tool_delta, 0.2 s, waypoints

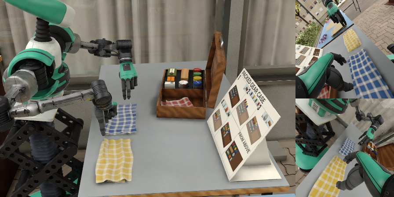R -188 719 1170, 1 100 0, -5 0 100, 69, tips 15 5 125, 24 89 125, 6 89 125, -10 40 66, -21 39 59. L -125 747 1506, -1 100 -1, -18 1 98, 70, tips 15 -4 125, 24 -89 126, 6 -89 126, -10 -40 66, -21 -39 60. Base. Camera 1702, -1 46 89, 100 3 0

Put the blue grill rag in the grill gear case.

R500500500500500500501t500500500i500500500m500499500r500500500l500500499 L522495500500500511499t500499500i500500500m500500500r500500499l500500500 B500500500
